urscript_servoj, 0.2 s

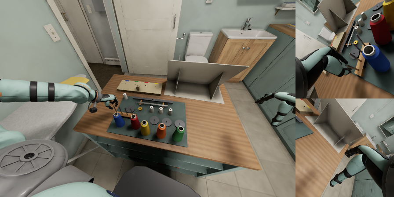R joints 101 95 -92 123 -121 60 -146, 488 -291 233, 0 0 -100, 99 15 0, 81, tips 13 -10 103, 18 89 104, 3 90 105. L joints 57 110 -79 128 77 -23 29, 393 369 100, 0 0 -100, -91 42 0, 7, tips 13 -25 105, 13 -53 105, 5 -37 63. Torso joints 236. Base. Camera 140 31 560, 61 27 -74, 36 -93 -5
servoj([1.7658, 1.6541, -1.5996, 2.1416, -2.1082, 1.0482, -2.5518]) # right
rq_move(0) # right
set_thumb([0.013, -0.010, 0.103]) # right
set_index([0.018, 0.089, 0.104]) # right
set_middle([0.003, 0.090, 0.105]) # right
servoj([0.9951, 1.9116, -1.3753, 2.2263, 1.3477, -0.4050, 0.5034]) # left
rq_move(232) # left
set_thumb([0.013, -0.025, 0.105]) # left
set_index([0.013, -0.053, 0.105]) # left
set_middle([0.005, -0.037, 0.063]) # left
set_torso([0.236])
set_base([0.000, 0.000, 0.0000])

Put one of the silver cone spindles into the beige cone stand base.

servoj([0.9956, 1.9123, -1.3747, 2.2269, 1.3470, -0.4060, 0.5047]) # left
rq_move(242) # left
set_thumb([0.013, -0.028, 0.105]) # left
set_index([0.013, -0.050, 0.105]) # left
